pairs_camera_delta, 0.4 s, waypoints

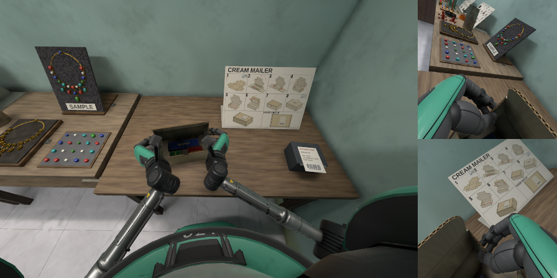R -2 -22 567, -52 -35 78, 82 -45 35, 2, tips 17 39 124, 24 58 127, 7 54 125, -10 43 56, -22 41 51. L -202 6 526, 7 -42 90, 100 5 -6, 1, tips 17 -38 124, 25 -54 127, 6 -52 125, -10 -43 56, -22 -42 51. Base. Head -7 49. Camera 571, 1 -61 -79

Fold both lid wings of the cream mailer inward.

R: position x=+1 y=+38 z=+29 rotation rx=+2.1 ry=-1.0 rz=-0.4 grip=-2 thumb thumb_x=-2 thumb_y=+5 thumb_z=-2 index index_x=-2 index_y=-9 index_z=-3 middle middle_x=-1 middle_y=-1 middle_z=-1 ring ring_x=+0 ring_y=+0 ring_z=+1 little little_x=+1 little_y=-1 little_z=+1 | L: position x=+8 y=+41 z=+25 rotation rx=+5.1 ry=-0.4 rz=+1.5 grip=-1 thumb thumb_x=+0 thumb_y=-6 thumb_z=-2 index index_x=-2 index_y=+9 index_z=-3 middle middle_x=+0 middle_y=+1 middle_z=-1 ring ring_x=+0 ring_y=+0 ring_z=+0 little little_x=+1 little_y=+1 little_z=+1 | base forward=+0 left=+0 turn_left=+0.0 | head pan=-0.1 tilt=-0.1
